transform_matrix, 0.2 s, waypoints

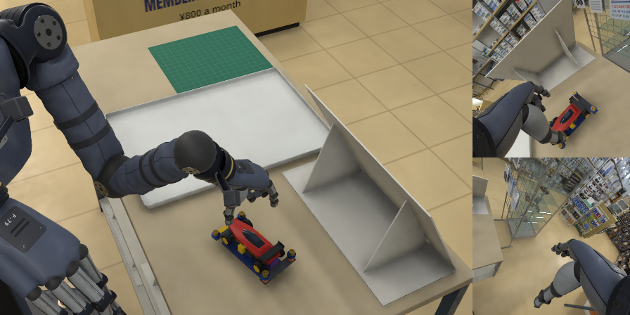R 473 -189 468, 0 0 -100, 100 0 0, 96, tips 15 -12 123, 21 106 124, 4 106 125, -13 107 122, -28 104 102. L 515 238 168, 0 0 -100, -61 -79 0, 58, tips 15 1 124, 15 -99 125, 7 -44 75, -9 -40 66, -21 -39 59. Base. Camera 789 -417 1010, -30 65 -70, 91 42 0
right matrix: 0.001 1.000 -0.001 0.473 1.000 -0.001 0.000 -0.189 0.000 -0.001 -1.000 0.468; gripper: 0.096; thumb: 0.015 -0.012 0.123; index: 0.021 0.106 0.124; middle: 0.004 0.106 0.125; ring: -0.013 0.107 0.122; little: -0.028 0.104 0.102
left matrix: 0.793 -0.609 -0.004 0.515 -0.609 -0.793 0.003 0.238 -0.005 0.000 -1.000 0.168; gripper: 0.058; thumb: 0.015 0.001 0.124; index: 0.015 -0.099 0.125; middle: 0.007 -0.044 0.075; ring: -0.009 -0.040 0.066; little: -0.021 -0.039 0.059
base: 0.000 0.000 0.000

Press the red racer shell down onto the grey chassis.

right matrix: 0.001 1.000 -0.001 0.472 1.000 -0.001 -0.001 -0.189 -0.001 -0.001 -1.000 0.468
left matrix: 0.418 -0.908 -0.003 0.517 -0.908 -0.418 0.001 0.244 -0.002 0.002 -1.000 0.155; gripper: 0.042; thumb: 0.015 -0.011 0.124; index: 0.015 -0.089 0.125
base: 0.001 0.000 0.000
